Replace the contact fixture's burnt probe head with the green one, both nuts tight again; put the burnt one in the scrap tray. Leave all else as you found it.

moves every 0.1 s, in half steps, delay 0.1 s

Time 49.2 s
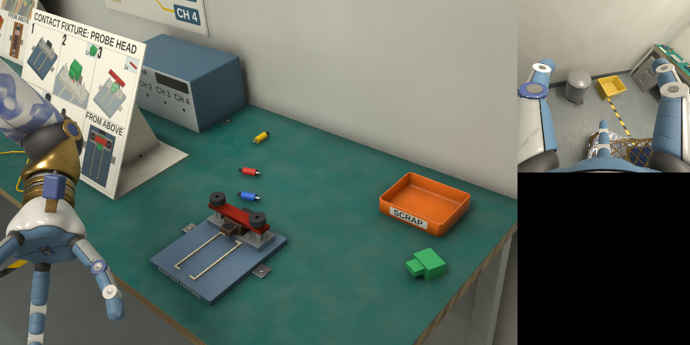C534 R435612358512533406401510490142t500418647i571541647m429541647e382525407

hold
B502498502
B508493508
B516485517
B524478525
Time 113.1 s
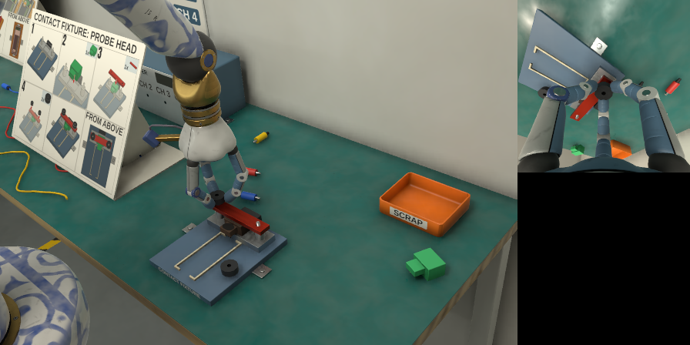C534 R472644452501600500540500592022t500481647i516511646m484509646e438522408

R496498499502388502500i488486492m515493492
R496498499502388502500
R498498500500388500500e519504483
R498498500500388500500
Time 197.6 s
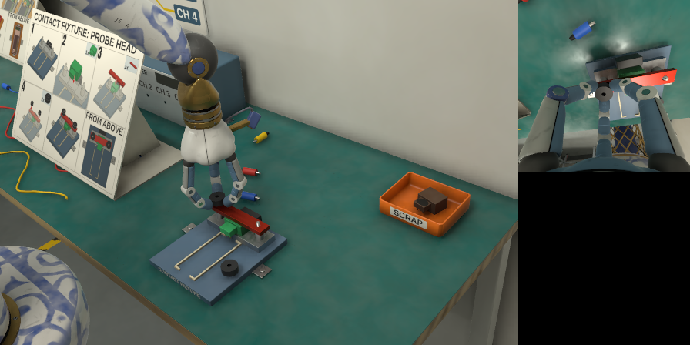C534 R471645452500600500487500401021t500481646i517508646m484510646e414529429

R500498500500606500500t500512494i482495491m512487492
R500498500500594500500t500514494i479495490m513485491
R498498500500582500500i479497490m512482491
R498498500500568500500i479501491m510479490
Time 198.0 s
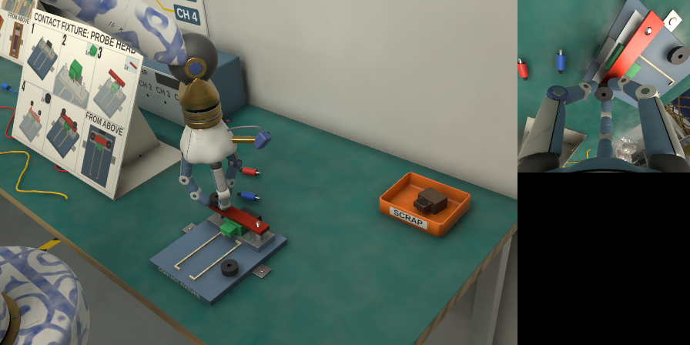C534 R472645452500600500419500441021t500482646i518503646m487516646e410533433

R498498500500540500500i478504491m509476490
R498498500498516500500i476505491
Ri475506490m511480490
hold
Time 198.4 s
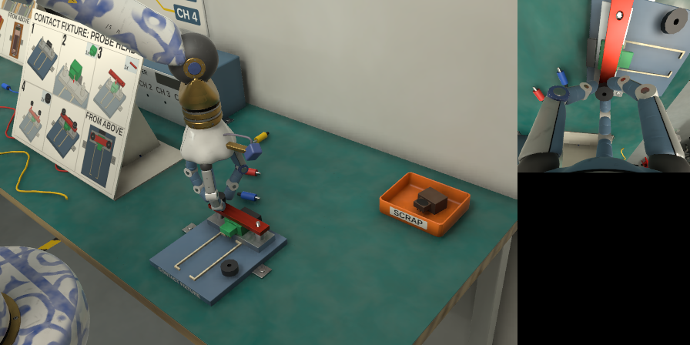C534 R471645452500600500410500456021t500481646i517508646m484510646e408535434

Rt500510495i485495493m511490493
R500498500500500500500t500503499i495498498m504496498
R500498500500494500500t500499500i501498500m500501500
R500496498500476500500t500499500i501500500m499501500
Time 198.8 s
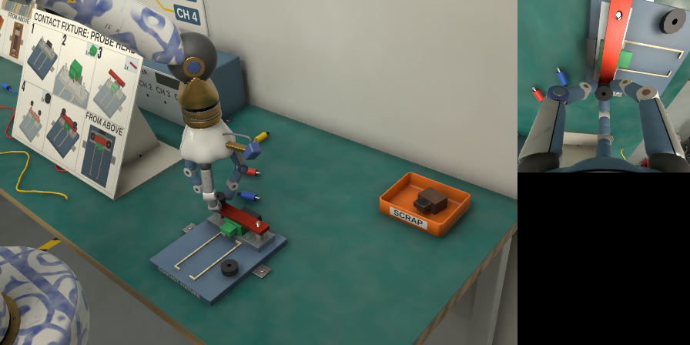C534 R471645452500600499411500454024t500480647i518509647m484511647e408534434

R500496498500454500500t500498500i502500500m498501500
R500498498500422500500t500498500m498501500
R500498498500396502500t500495500i505502500m495502500
R500498500502386502500t500494500i505504500m494502500
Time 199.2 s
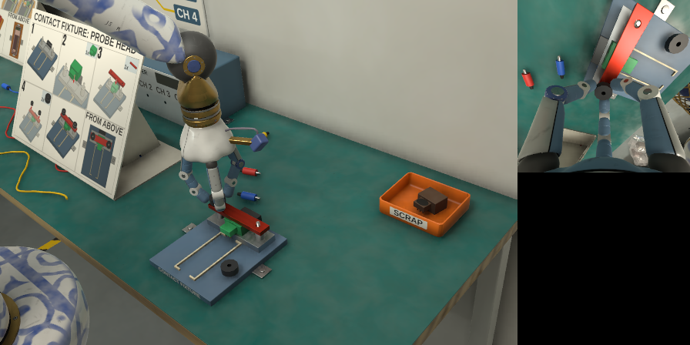C534 R471645452500600499447499415029t500477647i520509647m481512647e412531431

R500500500502382500500m496502500
R498500500500384500500i502503500m498501500
R498498500500384500500m499500500e524486478
R500498500502384500500
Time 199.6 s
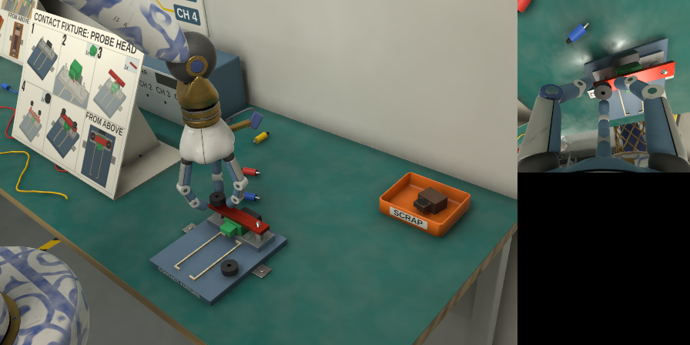C534 R471645452500600500521499402039t500472647i524513647m477514647e418526425

R500500500502384502500
R502500500500382500500
R500500500500392500500
R500500500500432500500
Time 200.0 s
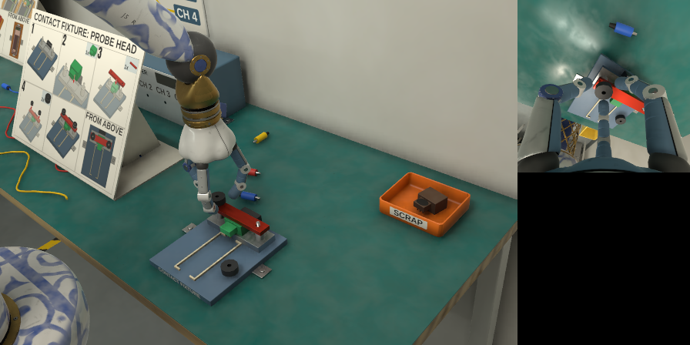C534 R471645452501600500588499453039t500472647i524514647m476514647e424524420

hold
hold
R498498500500500500500
Rt500504500i497499500m503498500
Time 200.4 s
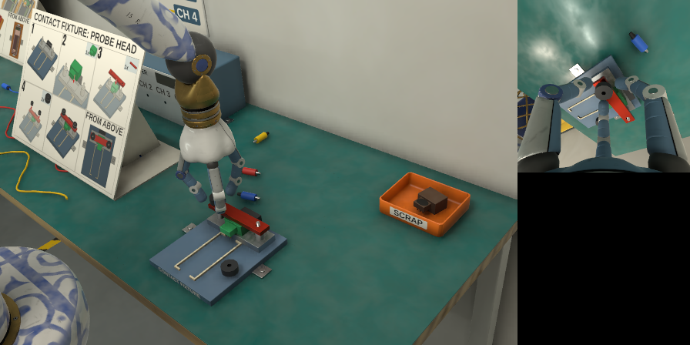C534 R471645452501600500596499471039t500472647i524514647m476514647e425524419

R500500500t500506500i495497500m505497500
R502504500t500506500
R502502502500502502500t500506500i495497500m505497500
R500500502500504500500t500506500i495497500m505497500
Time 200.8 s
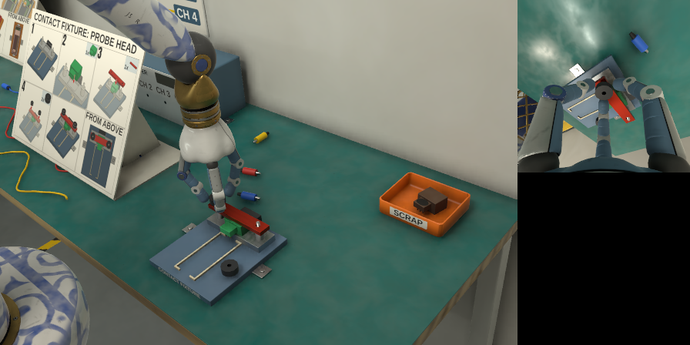C534 R471645452501600500596500471029t500478647i520511647m480511647e425524419

R500500502500508500500t500506500i495497500m505497500
R500500500500516500500t500501499i497499499m500500499
R500500500500532500500t500506497i492496496m508495496
R500500500500552500500t500512494i486492492m514491492
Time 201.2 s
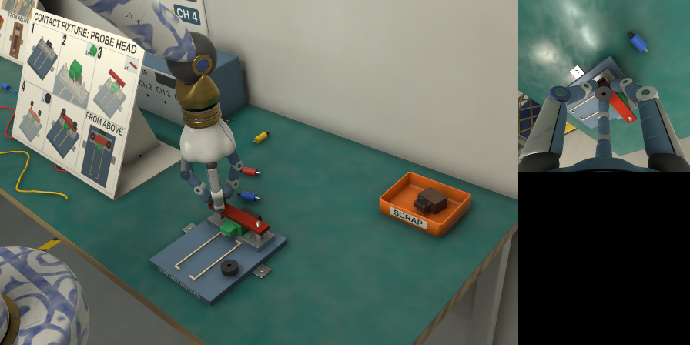C534 R471645452500600500593500462024t500480648i517510647m482511647e424524420

R500500500500576500500i487493493
R500500500500594500500i486495493m512489493
R500498500500602498500t500512494i483497492m511486492
R500498500500602498500t500511495i483501494m508483493
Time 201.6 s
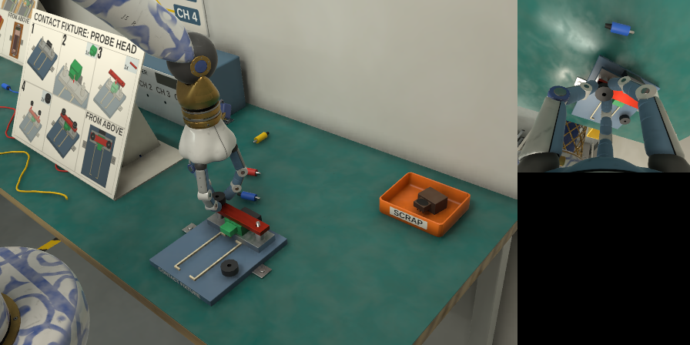C534 R471645452500600500556500417022t500482647i518503646m487516646e420526424

R500498500500602500500t500512494i481504493m508479492
R500498498500604500500t500513494i478506492m511477490
R498498500498604500500t500514494i478504492m510476490
R496498499498604500500i479506492m509473489
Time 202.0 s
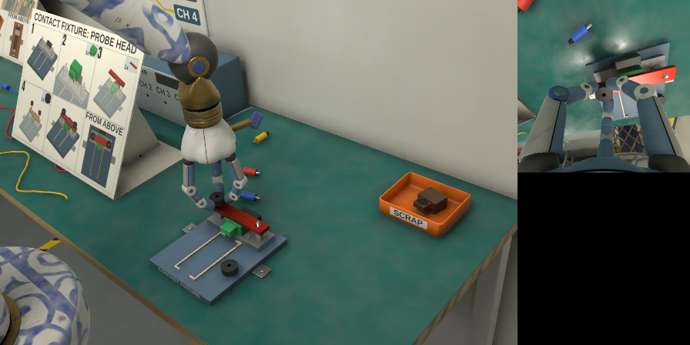C534 R472645452500600500483500401021t500483646i517502645m488517646e414530429

R496498499500600500500i479508492
R496498499500592500500
R496500501500582500500
R496500499500568500500
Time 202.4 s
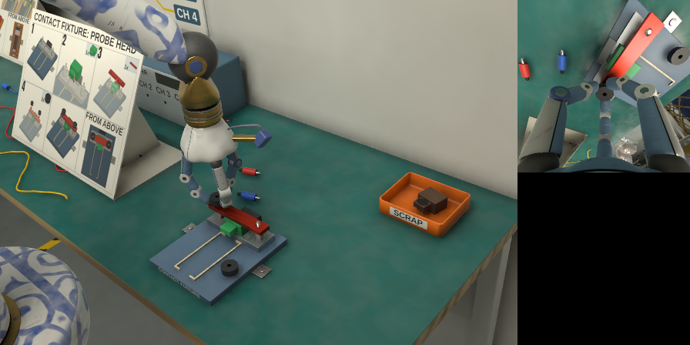C534 R472645453500600500423500436020t500484646i519502645m481507646e410533433

R492500497500540502500t501509495i476506491m519492490
Rt501507496m514504497
Rt501507496m506510502
R486500500498500502500t501506496i478506491m507511502
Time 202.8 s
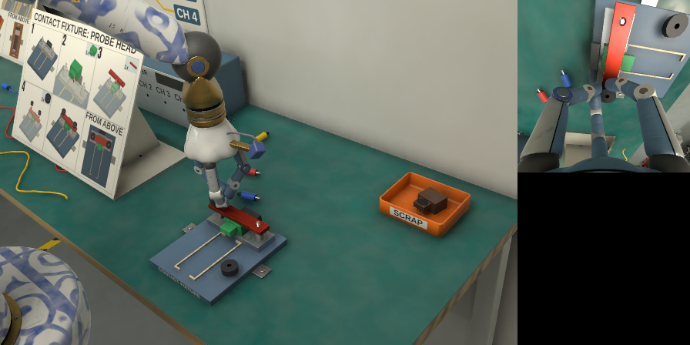C534 R473645452501600500410501457012t500488644i516502645m490491639e409534434

hold
Rt500508496i483497492m510509499
Rt500506497i488497494m506503499
R484496499t500502499i496500498m502502500
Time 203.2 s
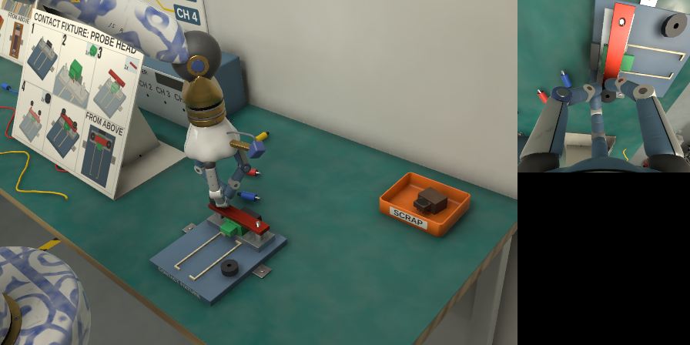C534 R473645452501600500410501457012t500488644i516500644m490491639e409535434

R486488500t500499500i500502501m499501501e488496498
R488482500i500504500e486494498
R490478498t500500499i500504500m497502501
R488480498500494502500t500500499i500504500
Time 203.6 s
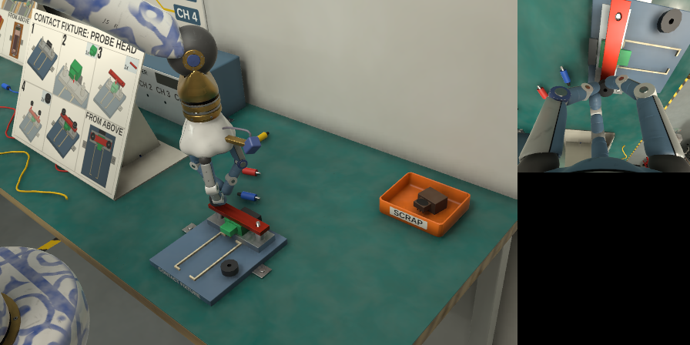C534 R471642452500600500410500457015t500485645i518502645m489491639e406533434

R486484498500482502500t500495500i504505500m494506502
R488490498500444502500t500488501i508509501m488513505
R496496499500408502500t500488501i507509501m488517505
R500500498500392500500t500491501i504507501m491515504
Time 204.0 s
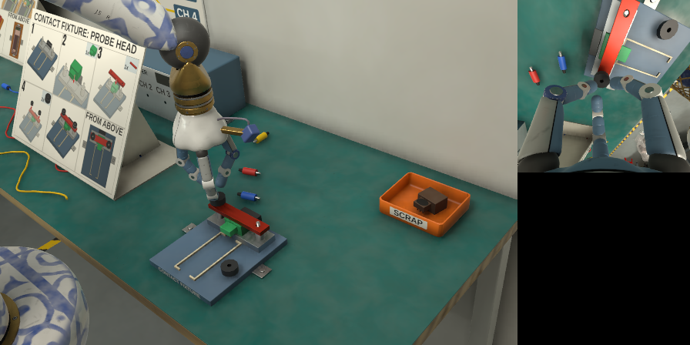C534 R469639452499600499433499426032t500475646i524510646m479503643e407529430

R500500500502388500500t500496501i502504501m496511503
R500500500502388500500t500498501
R502500500500388500500i501502500m499504501
R500500498500388500500i500501500
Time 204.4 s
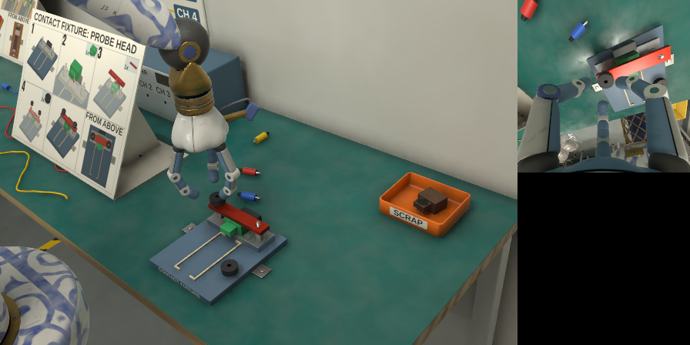C534 R469640452500600499509499400042t500471647i526514647m475513646e413525425

R500498500500388500500
R500498500500390500500
R500500500500390502500
R500500498500388502500
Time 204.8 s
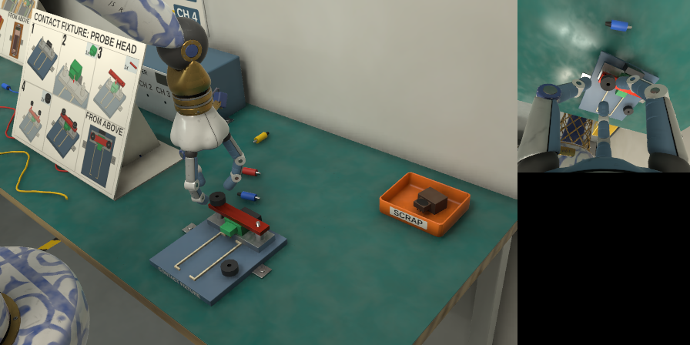C534 R469640452501600499580499440043t500471647i526514646m475515646e419522419

R500500498500388500500
R500500500502390500500
R500500500502390502500
R500500500500390502500
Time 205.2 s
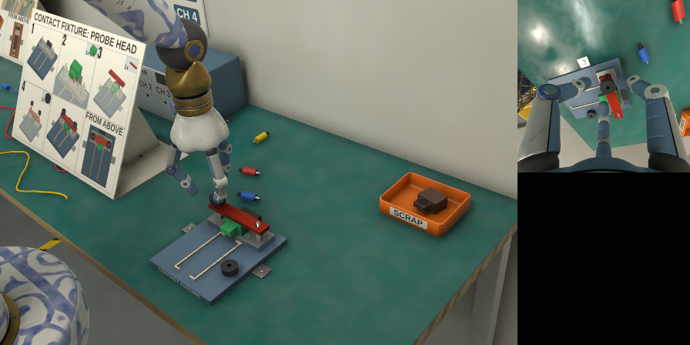C534 R469640452501600500598499518043t500471647i526515646m475515646e425520414

R500500500500388500500
R500500500500388500500
R500498500500388500500
R500498500502388500500
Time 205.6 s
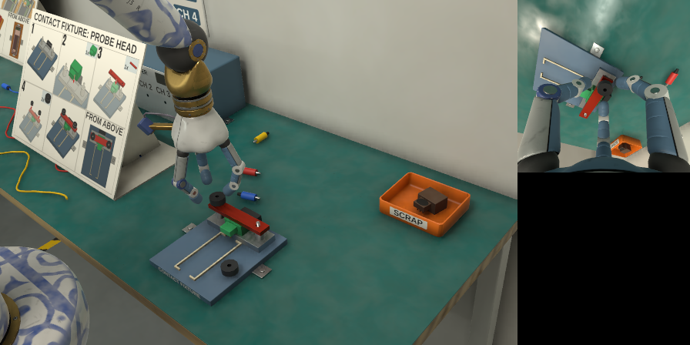C534 R469640452501600500552499585043t500471647i526515646m475515646e431519410

R500500500502390502500e522500482
R500500500500390502500
R500500500500388500500
R500500498500388500500
